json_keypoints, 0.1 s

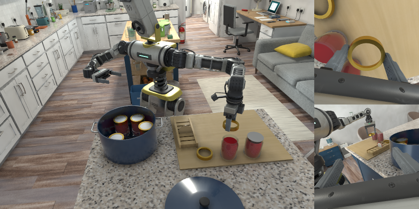R 298 -91 1130, -16 99 0, 99 16 1, 104. L 214 610 1031, 0 0 -100, -99 -10 0, 72. Base. Camera 1036 888 1664, -64 -56 -53, -63 78 -7
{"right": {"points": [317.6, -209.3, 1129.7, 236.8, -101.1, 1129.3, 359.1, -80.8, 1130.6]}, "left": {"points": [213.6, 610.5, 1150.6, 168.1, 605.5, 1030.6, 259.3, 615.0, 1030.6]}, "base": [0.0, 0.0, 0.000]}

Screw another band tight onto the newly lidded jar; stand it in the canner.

{"right": {"points": [317.6, -209.1, 1129.5, 236.7, -100.9, 1129.0, 359.0, -80.5, 1130.4]}, "left": {"points": [204.3, 635.2, 1164.6, 169.5, 614.0, 1044.6, 239.6, 656.1, 1044.6]}}
